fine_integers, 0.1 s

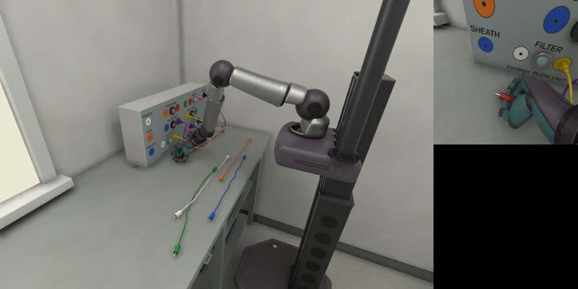R 641 21 835, 6 43 -90, 99 -12 0, 1, tips 19 35 105, 18 59 106, 7 45 62, -10 43 56, -22 42 51. Base. Camera 74 862 1455, 34 -82 -45, -92 -40 4
64090,2138,83496,-21006,-18577,-4878,147,1875,3541,10481,1846,5869,10627,650,4507,6233,-1014,4310,5566,-2201,4203,5067,0,0,0

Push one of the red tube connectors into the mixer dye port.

64094,3824,84923,-20716,-18315,-5312,0,2175,6030,8698,2448,3367,8919,650,4509,6223,-1020,4368,5536,-2163,4201,5061,8,1,0
